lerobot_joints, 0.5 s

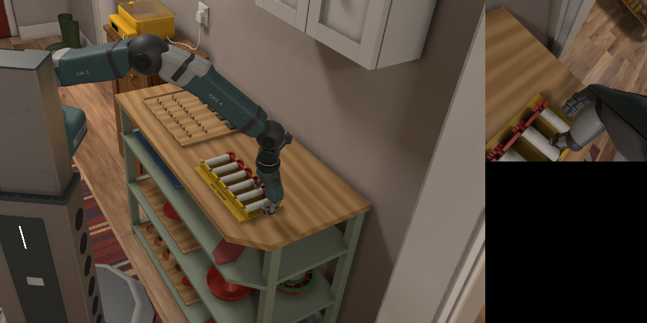R joints 96 63 63 53 49, 32 -624 66, 49 33 -81, -66 -47 -59, 50, tips 15 14 125, 21 80 126, 4 78 126. Torso joints 633. Base. Camera -1064 -580 976, 81 1 -59, 6 -100 6
{"j1.pos": 95.8, "j2.pos": 63.3, "j3.pos": 62.9, "j4.pos": 52.5, "j5.pos": 49.4, "grip.pos": 52, "thumb_x.pos": 15.2, "thumb_y.pos": 14.2, "thumb_z.pos": 124.6, "index_x.pos": 20.6, "index_y.pos": 79.8, "index_z.pos": 125.9, "middle_x.pos": 4.4, "middle_y.pos": 78.1, "middle_z.pos": 125.9, "t1.pos": 633.3, "forward.pos": 0.0, "left.pos": 0.0, "turn_left.pos": 0.0}

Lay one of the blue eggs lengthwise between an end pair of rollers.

{"j1.pos": 84.7, "j2.pos": 49.9, "j3.pos": 80.2, "j4.pos": 40.1, "j5.pos": 37.8, "grip.pos": 100, "thumb_x.pos": 15.1, "thumb_y.pos": -9.9, "thumb_z.pos": 124.1, "index_x.pos": 20.6, "index_y.pos": 102.8, "index_z.pos": 125.9, "middle_x.pos": 4.4, "middle_y.pos": 103.0, "middle_z.pos": 125.1, "t1.pos": 633.3, "forward.pos": 0.0, "left.pos": 0.0, "turn_left.pos": 0.0}
